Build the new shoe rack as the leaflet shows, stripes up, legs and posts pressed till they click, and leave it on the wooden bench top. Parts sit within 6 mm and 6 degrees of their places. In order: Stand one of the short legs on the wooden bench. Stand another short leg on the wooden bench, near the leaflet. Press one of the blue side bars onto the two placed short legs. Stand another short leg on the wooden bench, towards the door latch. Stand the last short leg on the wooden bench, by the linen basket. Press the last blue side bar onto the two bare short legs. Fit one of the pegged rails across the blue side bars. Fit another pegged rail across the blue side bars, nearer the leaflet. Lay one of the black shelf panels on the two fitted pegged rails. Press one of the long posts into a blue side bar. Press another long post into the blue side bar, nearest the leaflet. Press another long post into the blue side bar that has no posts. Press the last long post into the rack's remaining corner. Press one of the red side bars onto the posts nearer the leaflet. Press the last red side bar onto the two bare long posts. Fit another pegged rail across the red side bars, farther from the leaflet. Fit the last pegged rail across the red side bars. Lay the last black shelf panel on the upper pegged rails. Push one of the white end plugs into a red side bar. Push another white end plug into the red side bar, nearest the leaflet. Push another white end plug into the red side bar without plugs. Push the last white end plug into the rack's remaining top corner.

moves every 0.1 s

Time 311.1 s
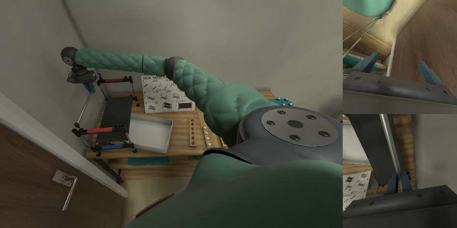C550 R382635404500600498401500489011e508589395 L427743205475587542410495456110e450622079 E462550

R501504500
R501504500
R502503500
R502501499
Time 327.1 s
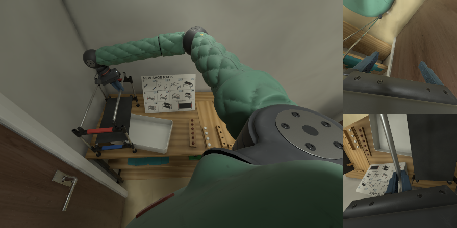C550 R425634408538593502408538489010e529562404 L426743205475587542410495456110e450622079 E462550

hold
hold
R501498499
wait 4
R501500500
R501502500
R501504500
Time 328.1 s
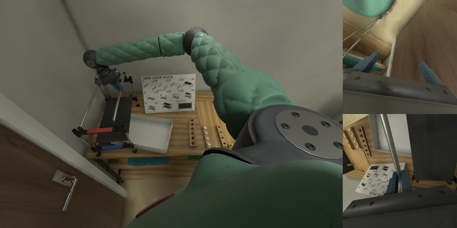C550 R425635408538593502408538489010e529562404 L426743205475587542410495456110e450622079 E462550

R501504500
R501504499
R501503499
R502500500
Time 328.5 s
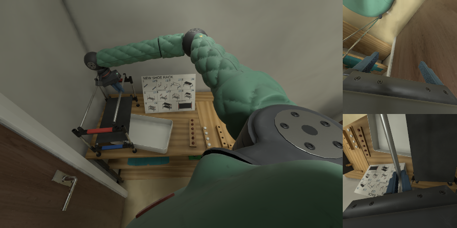C550 R425637408538593502408538489010e529563404 L426743205475587542410495456110e450622079 E462550

R502500500
R502502500
R501504500
R501504500
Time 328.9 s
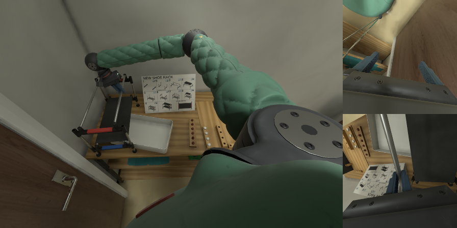C550 R425639409538593502408538489010e529564404 L426743205475587542410495456110e450622079 E462550

R501504499
R501504499501500501500
R501504499
R502501499501500500500
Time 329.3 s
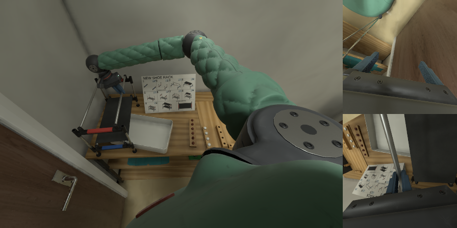C550 R425641409537593503408537490010e529565404 L426743205475587542410495456110e450622079 E462550

R501498499500500500500
R501498500
hold
hold
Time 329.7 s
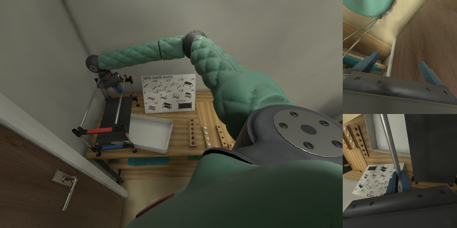C550 R425641409537593504408537490010e529565404 L426743205475587542410495456110e450622079 E462550

hold
hold
R501499499500500500514
hold
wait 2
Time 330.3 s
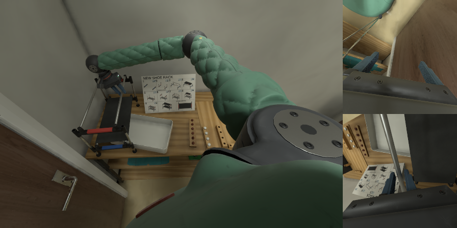C550 R425641409537593504408537490024e529565404 L426743205475587542410495456110e450622079 E462550

hold
hold
R502488499
R502478499
R504472500
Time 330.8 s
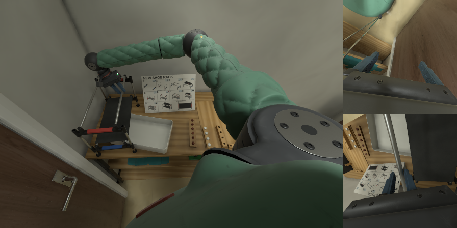C550 R425637408537593504408537490024e529563404 L426743204475587542410495456110e450622079 E462550

R509473500500500500506
R519482500500500501500
R530493500e528495503
R542502500500501502500e539500502
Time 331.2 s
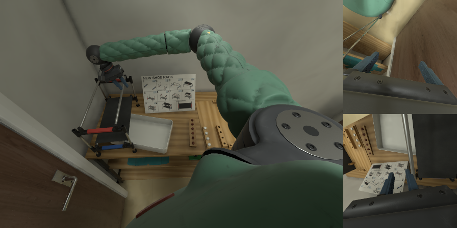C550 R433629409536593504407536490030e538559406 L426742205475587542410495456110e450622079 E462550

R550504500499501503500e548501501
R554505500499500503500
R555508499500500502500
R552503499500501503500
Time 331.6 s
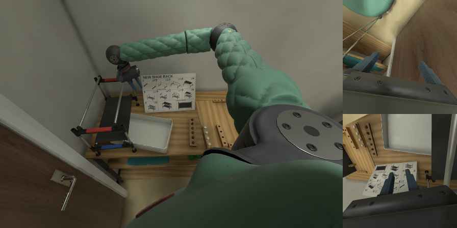C550 R454630409532595503406532490030e561559405 L426741205475587542410495456110e449621079 E462550

R553506499499501502500
R553506499499501502500e551498489
R552505499500500502500
R551505499500500503500
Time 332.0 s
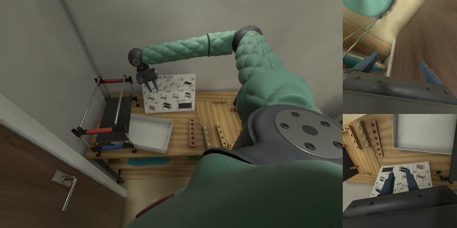C550 R477635409529596503405529491030e585560400 L426743205475587542410495456110e449622079 E462550

R552506499
R552505499500501502500
R552505498500501503500
R552505499
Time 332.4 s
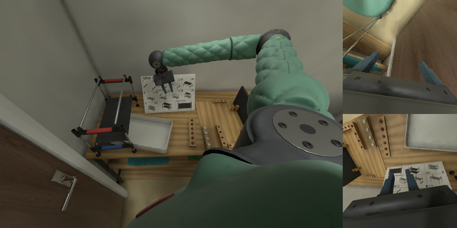C550 R500638409524597502403524492030e609560390 L425743205475587542410495456110e448622079 E462550

R552505499500500502500
R551505498500501503500
R551505498500501503500
R551505499499500502500
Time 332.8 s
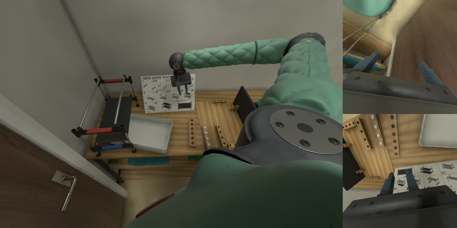C550 R523641409520598502402520493030e629558376 L425743205475587542410495456110e448622080 E462550

R552505499499500502500
R551505498500501502500
R553505498500501502500
R551504499500500503500
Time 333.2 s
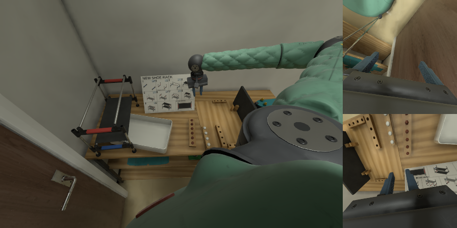C550 R545644409517599501402517493030e646555360 L425743205475587542410495456110e447622080 E462550

R552505499500500503500
R551505499500501502500e529494461 Le501500500
R551505499500501502500
R551505499500500503500
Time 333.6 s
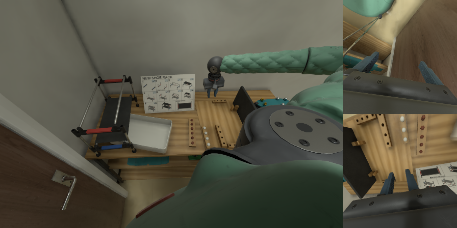C550 R569647410513599501401513494030e660551343 L425743205475587542410495456110e447622080 E462550

R551505498500500502500
R551504499500501502500
R551504499500501502500e516495466
R551505499500500502500e515496466
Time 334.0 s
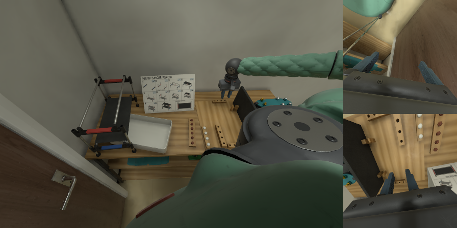C550 R591650409509600500401509494030e668548327 L424743205475587542410495456110e447623080 E462550

R552505500500500503500e513494468
R551505499500501503500e511494470
R552505499500501502500e509497473
R551505500500500502500e508499475
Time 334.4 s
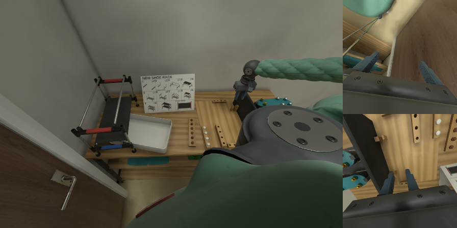C550 R614652409504600500400504495030e673545314 L424742205474587542410495456110e446622080 E462550

R551505500500500502500e507498477
R547505500500501502500e505497483
R543504500500501502500e504499485
R531503501e503500489
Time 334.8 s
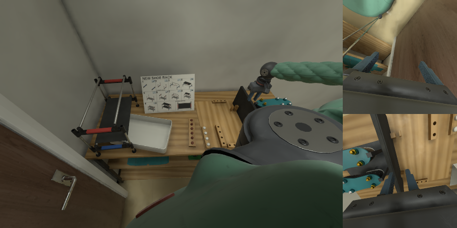C550 R636655410500600500400500496030e675545305 L424743205474587542410495456110e446622080 E462550

R520502500500500500500e502501493
R509499500e501501497
Re500502500
hold
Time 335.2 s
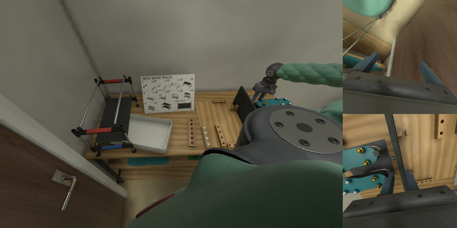C550 R642656410500600500400500496030e676545303 L424743205474587542410495456110e446623080 E462550

hold
hold
hold
R497499500
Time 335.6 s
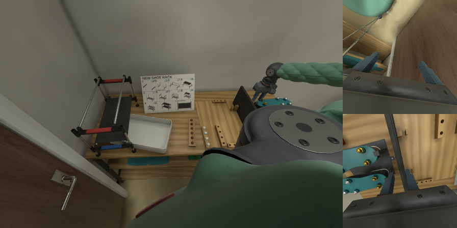C550 R641656410500600500400500496030e676545303 L424743205474587542410495456110e446622080 E462550

R496499500
hold
hold
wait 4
R498502501
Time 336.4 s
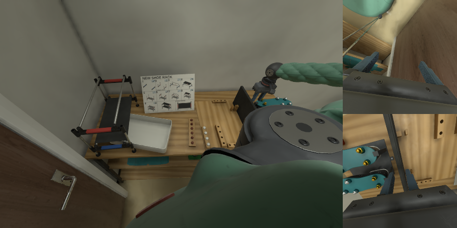C550 R641656410500600500400500496030e676545303 L424743205474587542410495456110e446622080 E462550

R498506502
R498515502
R498522501
R499521500
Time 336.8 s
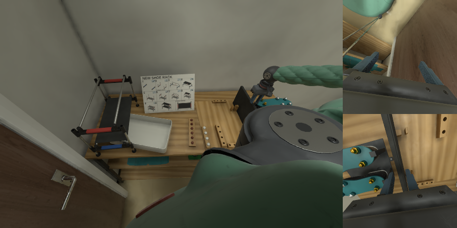C550 R641663410500600500400500496030e675546307 L424743205474587542410495456110e446622080 E462550

R499515500
R499508499
hold
hold
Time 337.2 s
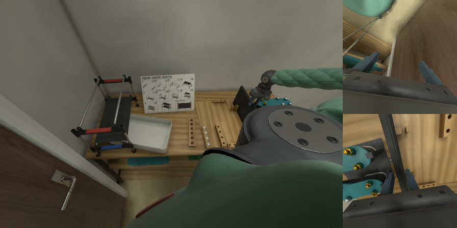C550 R641667410500600500400500496030e674546309 L424743205474587542410495456110e446622080 E462550

hold
R499499500500500500470
hold
hold
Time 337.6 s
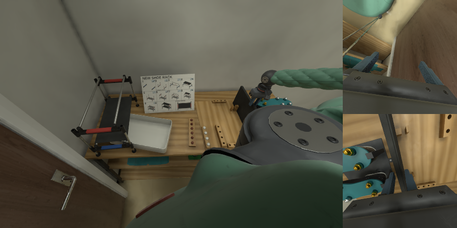C550 R641667410500600500400500496016e674546309 L424743205474587542410495456110e446622080 E462550

hold
hold
hold
R498488500e502503494
R498476500
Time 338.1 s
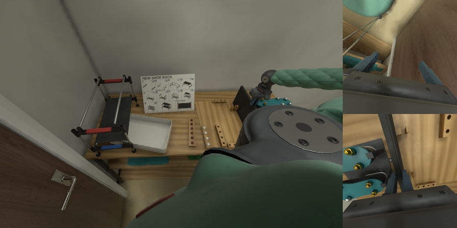C550 R641666410500600500400500496015e675547307 L424743205474587542410495456110e446623080 E462550

R499464500
R498454500
R498446500e504494481
R498447500e504497481
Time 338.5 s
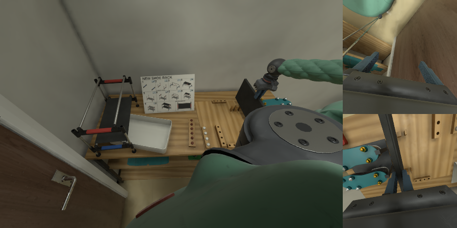C550 R640648410500600500400500496015e676544300 L424743205474587542410495456110e446623080 E462550

R497450500
R493457500500500501500
R479464500500500504500
R465469499500499507500e500505500
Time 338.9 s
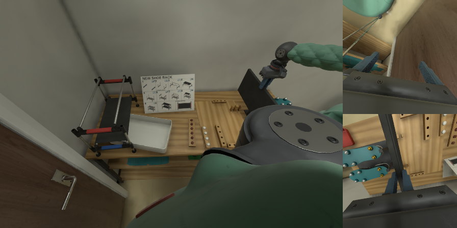C550 R637628410497600500400497496015e677541295 L424743206474587542410495456110e446623081 E462550

R454475498499499509500e500508503
R446481498499500510500e499508508
R443485498499500510500e499509510
R443487497499499511500e498509512
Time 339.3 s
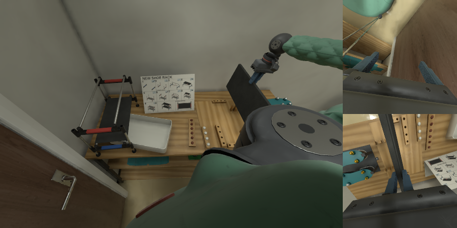C550 R615620409483599499402483495015e677545298 L424743205474587542410495456110e446623081 E462550

R444490497500499511500e498509512
R443491497500500511500e496510516
R442490497499500511500e496510518
R444491497499499510500e496509518
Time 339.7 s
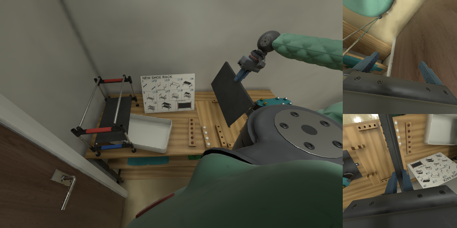C550 R591615407468595498406468495015e676548304 L424743205474587542410495456110e446622080 E462550

R443491498500499511500e494506521
R442493498499499511500e495508521
R442491497499499511500e494508523
R443492497499500511500
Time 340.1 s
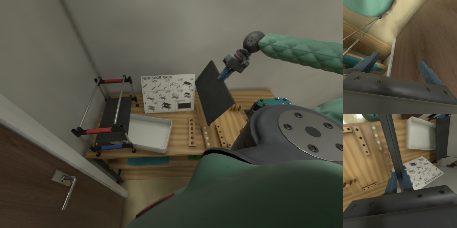C550 R566612406453588496412453494015e673552314 L424743205474587542410495456110e446623080 E462550

R445493497499500510500
R443493497500499510500
R444493497500499511500e487506528
R442493497499500511500e488505529
